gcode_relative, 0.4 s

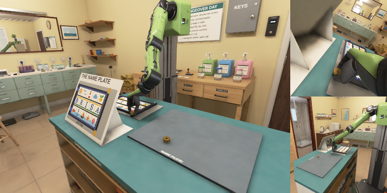R 334 -588 34, 5 -19 -98, -97 -23 0, 12, tips 15 28 125, 15 64 125, 7 45 63, -10 43 56. Base. Camera 1005 -930 367, -80 51 -32, 54 84 -3

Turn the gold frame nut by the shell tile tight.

G91 G1 X0.0 Y0.0 Z0.0 A0.0 B0.0 C0.0 S21.8
M100 (thumb) -0.1 -10.8 0.4
M100 (index) 0.0 10.1 0.4
M100 (middle) 0.0 -0.1 2.0
M100 (ring) 0.0 -1.0 2.1
